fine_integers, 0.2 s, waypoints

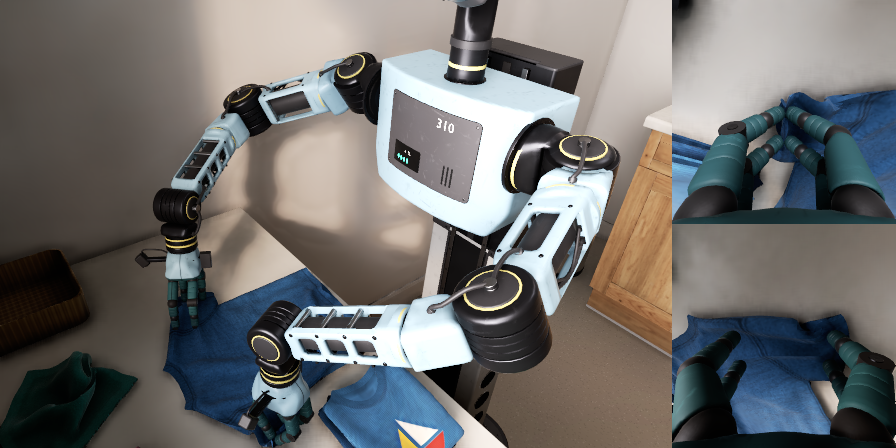R 490 -253 28, 12 20 -97, -51 -83 -23, 90, tips 19 -53 131, 19 53 131, -19 53 131, -19 -52 131. L 479 84 16, 0 0 -100, 37 -93 1, 0, tips 19 9 131, 19 -6 131, -19 -7 132, -19 8 131. Base. Camera 728 520 759, -51 -65 -56, -79 61 3
48969,-25310,2769,-28049,7924,-900,9019,1867,-5331,13141,1857,5308,13097,-1857,5337,13087,-1857,-5244,13101,47915,8387,1638,30794,5962,47,0,1878,883,13109,1857,-644,13131,-1857,-721,13204,-1857,811,13126,0,0,0

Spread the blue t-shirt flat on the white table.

49028,-25571,2500,-27834,8391,-986,9242,1865,-5353,13137,1857,5480,13088,-1857,5437,13187,-1857,-5282,13095,47792,8884,1385,30545,7168,36,0,1878,-1573,11719,1857,2627,10752,-1857,2764,10709,-1857,-2646,10832,-6,-5,3
